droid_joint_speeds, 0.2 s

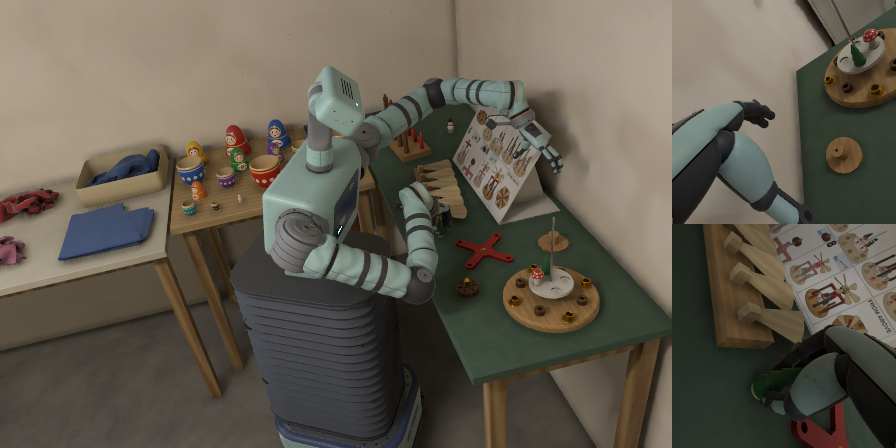R joints 73 0 -70 103 57 -93 72, 316 223 829, 5 4 -100, 46 89 6, 12, tips 13 24 104, 18 51 105, 3 45 105. L joints 81 82 -50 100 115 -77 29, 570 279 1023, 0 0 -100, -85 52 0, 81, tips 13 26 94, 18 -104 94, 3 -104 96. Torso joints 180. Base. Camera 674 -1178 1897, -37 74 -57, 93 34 -16

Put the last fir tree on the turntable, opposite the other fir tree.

[0.07, 0.14, 0.14, 0.18, 0.21, -0.14, 0.02, 1.00, 0.000, 0.000, 0.000, 0.000, 0.000, 0.000, 0.000, 0.000, 0.000, 0.00, 0.00, 0.00, 0.00, 0.00, 0.00, 0.00, 0.00, 0.000, 0.000, 0.000, 0.000, 0.000, 0.000, 0.000, 0.000, 0.000, 0.000, 0.000, 0.000, 0.00]
